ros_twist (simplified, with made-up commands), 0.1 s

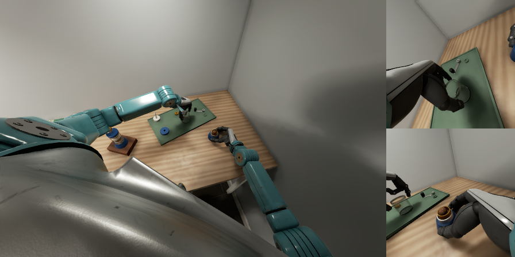R 491 127 24, 0 82 -58, 100 0 0, 49, tips 15 12 125, 22 74 126, 4 78 125. L 507 324 63, 0 0 -100, -100 0 0, 40, tips 15 -9 124, 15 -85 126, 6 -43 74. Base. Head 30 54. Camera 99 37 606, 51 30 -81, 51 -86 0

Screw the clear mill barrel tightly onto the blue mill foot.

right_twist: {linear: {x: 0.000, y: 0.000, z: 0.000}, angular: {x: 0.00, y: 0.00, z: 0.00}}
right_gripper: {position: 0.034}
right_thumb: {thumb_x: 0.000, thumb_y: 0.000, thumb_z: 0.000}
right_index: {index_x: 0.000, index_y: 0.000, index_z: 0.000}
right_middle: {middle_x: 0.000, middle_y: 0.000, middle_z: 0.000}
left_twist: {linear: {x: 0.000, y: 0.000, z: 0.000}, angular: {x: 0.00, y: 0.00, z: 0.00}}
left_gripper: {position: 0.040}
left_thumb: {thumb_x: 0.000, thumb_y: -0.021, thumb_z: 0.000}
left_index: {index_x: 0.000, index_y: 0.011, index_z: 0.000}
left_middle: {middle_x: 0.000, middle_y: 0.000, middle_z: 0.000}
cmd_vel: {linear: {x: 0.000, y: 0.000}, angular: {z: 0.00}}
head: {pan: 0.00, tilt: 0.00}
